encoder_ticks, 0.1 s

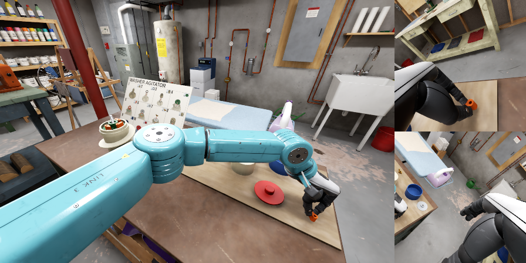R joints 152 65 -75 97 99 -116 35, 397 -368 421, 0 0 -100, 100 0 0, 96, tips 15 -12 123, 21 106 124, 4 106 125. L joints 101 -9 -93 62 96 -49 5, 512 -200 45, -16 -7 -99, -41 91 0, 0, tips 15 -36 125, 16 -55 126, 6 -44 67. Torso joints 205. Base. Head 18 32. Camera 198 28 440, 81 26 -53, 31 -95 0
3782,2788,1197,3152,3179,733,2444,96,15,-12,123,21,106,124,4,106,125,3195,1950,990,2752,3142,1491,2110,0,15,-36,125,16,-55,126,6,-44,67,205,0,0,2048,2253,2410

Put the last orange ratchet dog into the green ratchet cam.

3782,2788,1197,3152,3179,733,2444,96,15,-12,123,21,106,124,4,106,125,3203,1951,997,2754,3145,1482,2112,0,16,-44,123,17,-47,124,6,-43,65,205,0,0,2048,2253,2410
